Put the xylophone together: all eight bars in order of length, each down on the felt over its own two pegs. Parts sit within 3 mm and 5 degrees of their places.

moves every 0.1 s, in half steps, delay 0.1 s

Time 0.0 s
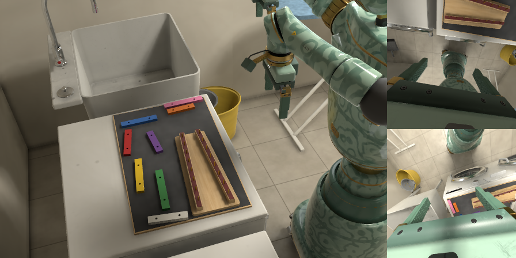C542 R545685570500600500516500401110e559659635 L542688475499600500483500598110e584643417

hold
B501501503
B505503511
R500500498 L500500498 B509505522
R498500496 B513507533
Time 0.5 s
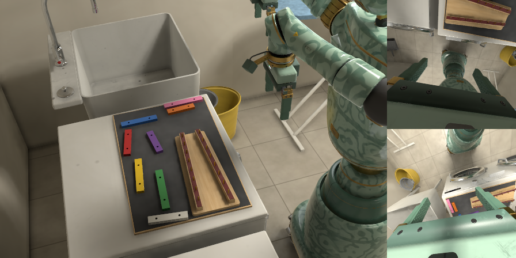C542 R544685569499600499518499402110e556659633 L542688473499600499481500598110e585643416

B517510542
B520512549
B522513555
B523514559
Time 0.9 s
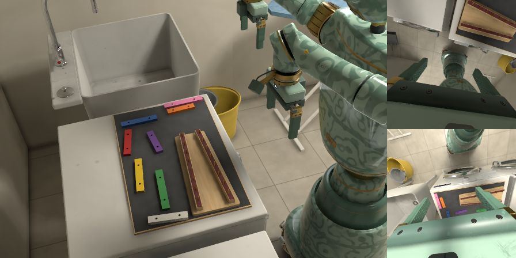C542 R533685551500600499530499405110e537659617 L543688456499600499469500595110e592643404

B524515561
B524515560
B523514557
B521512552
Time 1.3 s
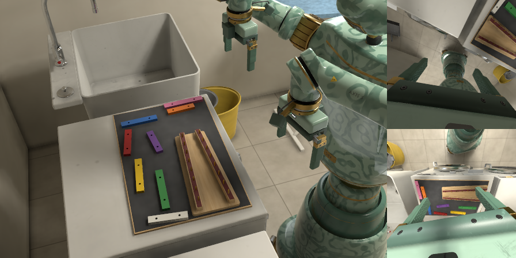C542 R520685518500600500549500413110e513659588 L549688428499600499450500587110e607643389

B518510545
B514509537
B511507528
B507504517
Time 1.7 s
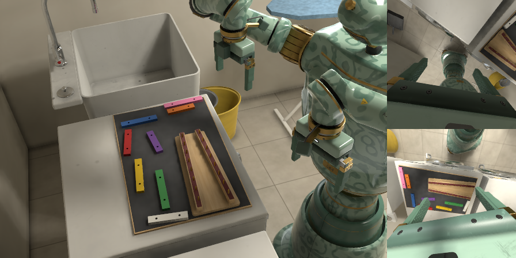C542 R516685497500600500560500420110e499659563 L556688411500600499439500579110e620643380

hold
hold
hold
hold
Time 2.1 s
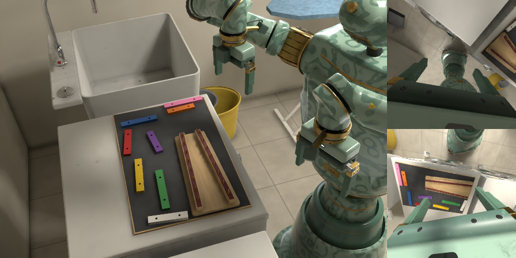C542 R515685494500600500561500421110e496659558 L558688409500600499438500578110e622643378

L501500498
hold
hold
hold
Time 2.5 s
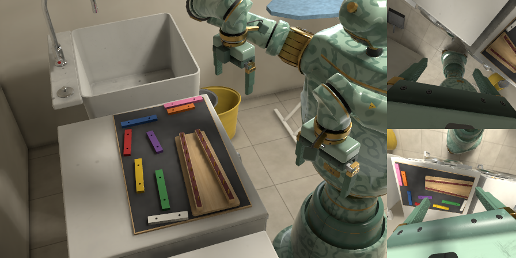C542 R515685494500600499561500421110e496659558 L558688409500600499438500578110e622643378

R499502497500504500500
R492506493500512500500
R483512485499524497500
R475520479498538496500e496508495
